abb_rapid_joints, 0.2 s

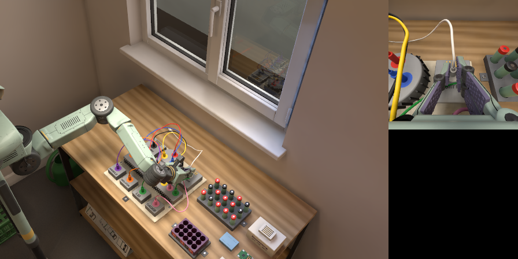R joints 4 102 104 99 132 88 -108, 749 -404 861, 80 0 -60, 1 -100 0, 11. Torso joints 616. Base. Camera 0 -1098 2170, 52 47 -71, 70 -71 4
MoveAbsJ [3.5,101.5,103.9,98.7,132.1,88.5,-107.9], vmax, fine, tool0;
g_MoveTo 11.3;
Set_torso [616.0];
Set_base [0.0,0.0,0.0];

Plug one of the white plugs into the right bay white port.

MoveAbsJ [3.7,100.8,104.5,98.2,132.1,87.9,-107.9], vmax, fine, tool0;
g_MoveTo 6.0;
Set_base [0.1,0.0,0.0];
